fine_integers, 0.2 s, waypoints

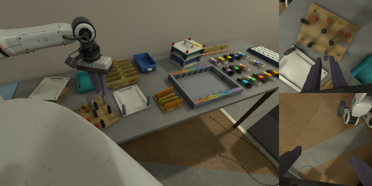R 289 -366 218, 0 0 -100, 0 100 0, 128. L 335 444 97, 0 0 -100, -42 91 0, 21. Base. Head 40 46. Camera 132 52 503, 53 45 -72, 64 -76 0
28904,-36632,21830,8,-31410,3,12800,33489,44368,9654,6738,-30649,5,2093,0,0,0,7001,7991

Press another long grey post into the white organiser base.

28883,-36652,21828,6,-31411,2,12800,33488,44368,8254,6751,-30660,9,2093,2,-1,-2,6978,7995
